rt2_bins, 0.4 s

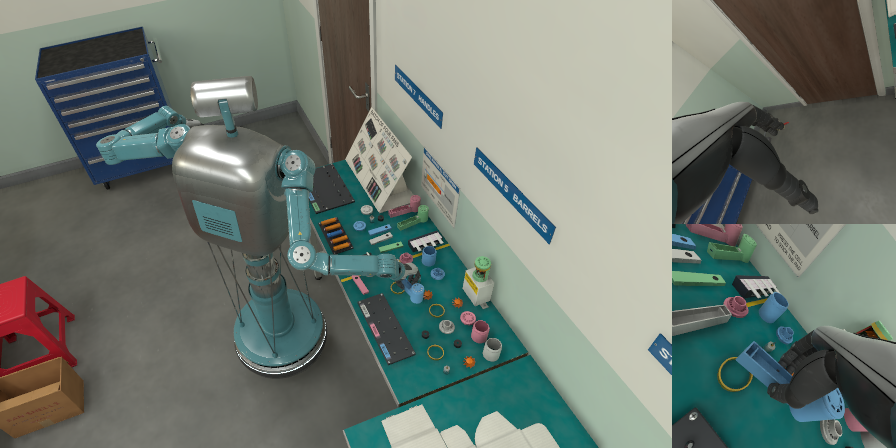R 7 -645 73, -1 -1 -100, 84 -55 0, 19, tips 15 31 124, 20 65 125, 5 66 125. L 335 458 245, 0 0 -100, -100 0 0, 96, tips 15 12 123, 21 -106 124, 4 -106 125. Base. Camera -1071 -948 1536, 62 33 -71, 40 -91 -7

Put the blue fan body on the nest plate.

0 185 179 130 127 128 166 242 128 128 128 128 128 128 128 128 128 128 128 128 128 128 128 0 128 128 128 128 128 128 128 128 128 128 128 128
